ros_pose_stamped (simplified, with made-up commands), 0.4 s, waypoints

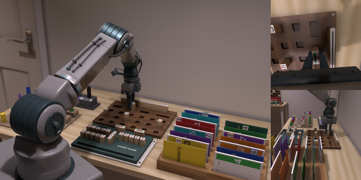R 653 287 841, 0 0 -100, 92 39 0, 17. Base. Camera -271 -719 1532, 63 66 -41, 73 -69 1
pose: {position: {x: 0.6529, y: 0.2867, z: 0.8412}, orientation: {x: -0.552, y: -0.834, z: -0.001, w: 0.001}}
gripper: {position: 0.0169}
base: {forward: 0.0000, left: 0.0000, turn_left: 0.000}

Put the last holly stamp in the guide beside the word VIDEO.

pose: {position: {x: 0.6486, y: 0.2861, z: 0.8866}, orientation: {x: -0.581, y: -0.814, z: 0.000, w: 0.001}}
gripper: {position: 0.0099}
base: {forward: -0.0001, left: 0.0000, turn_left: 0.000}
